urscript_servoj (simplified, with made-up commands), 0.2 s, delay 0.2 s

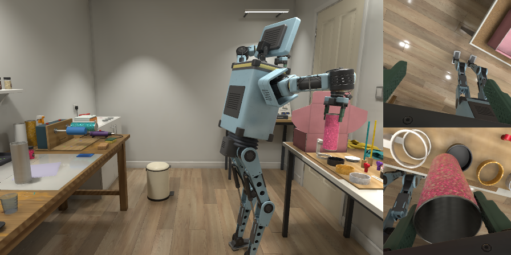R joints 131 78 -116 132 -79 94 -142, 294 -352 264, -12 -3 -99, 25 -97 0, 74. L joints -2 139 34 93 138 -96 28, 388 334 537, 0 0 -100, 0 -100 0, 110. Torso joints 499. Base. Camera -811 -1513 472, 24 95 -18, 97 -24 0
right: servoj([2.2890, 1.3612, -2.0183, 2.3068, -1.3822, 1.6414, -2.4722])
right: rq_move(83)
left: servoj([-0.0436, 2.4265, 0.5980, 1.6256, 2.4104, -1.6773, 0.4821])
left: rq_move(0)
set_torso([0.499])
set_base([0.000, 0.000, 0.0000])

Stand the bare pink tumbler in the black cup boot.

right: servoj([2.2583, 1.3987, -2.0333, 2.2756, -1.4324, 1.6324, -2.5372])
right: rq_move(111)
set_base([0.000, 0.000, -0.0001])
